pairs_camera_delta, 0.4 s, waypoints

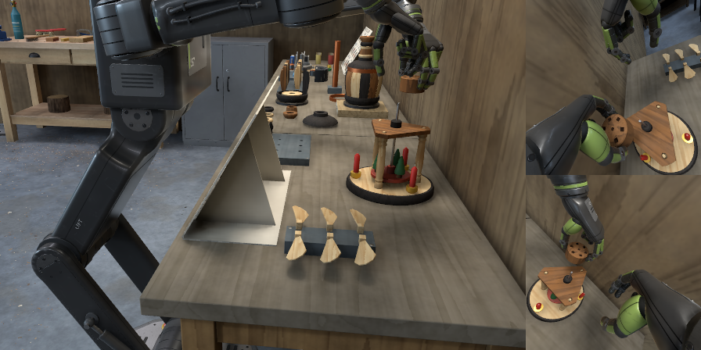R 277 -221 973, -1 93 37, 99 -4 10, 45, tips 15 17 124, 24 77 126, 6 77 125, -10 40 66, -22 40 59. L 364 -226 1123, -2 93 36, -40 -34 85, 54, tips 15 -10 124, 24 -79 125, 7 -79 125, -10 -42 58, -22 -42 52. Base. Camera 464, 1 -93 -36

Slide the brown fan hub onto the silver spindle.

R: position x=+0 y=+0 z=+0 grip=+1 thumb thumb_x=+0 thumb_y=+0 thumb_z=+0 index index_x=+0 index_y=+0 index_z=+0 middle middle_x=+0 middle_y=-1 middle_z=+0 ring ring_x=+0 ring_y=+0 ring_z=+0 little little_x=+0 little_y=+0 little_z=+0 | L: position x=-2 y=+17 z=-37 rotation rx=-0.4 ry=+2.0 rz=+0.8 grip=-15 thumb thumb_x=+1 thumb_y=-8 thumb_z=+0 index index_x=+0 index_y=+4 index_z=-1 middle middle_x=+0 middle_y=+3 middle_z=+0 ring ring_x=+0 ring_y=+0 ring_z=+0 little little_x=+0 little_y=+0 little_z=+0 | base forward=+0 left=+0 turn_left=+0.0
